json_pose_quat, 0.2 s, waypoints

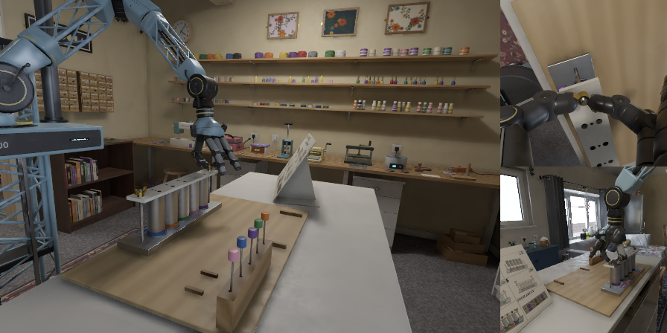R 517 385 162, 15 -3 -99, 96 -24 15, 12, tips 0 -19 158, 30 108 170, 0 16 161, -30 95 176. Base. Camera 1042 -391 369, -42 88 -21, 90 44 5
{"arm": {"position": [0.517, 0.385, 0.162], "rotation": [0.055, 0.786, 0.614, 0.050], "gripper": 0.012, "thumb": [0.000, -0.019, 0.158], "index": [0.030, 0.108, 0.170], "middle": [0.000, 0.016, 0.161], "ring": [-0.030, 0.095, 0.176]}, "base": [0.000, 0.000, 0.000]}

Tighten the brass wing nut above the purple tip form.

{"arm": {"position": [0.517, 0.386, 0.161], "rotation": [0.055, 0.805, 0.590, 0.044], "gripper": 0.000, "thumb": [0.000, -0.006, 0.150], "index": [0.030, 0.109, 0.170], "middle": [0.000, -0.005, 0.149]}}
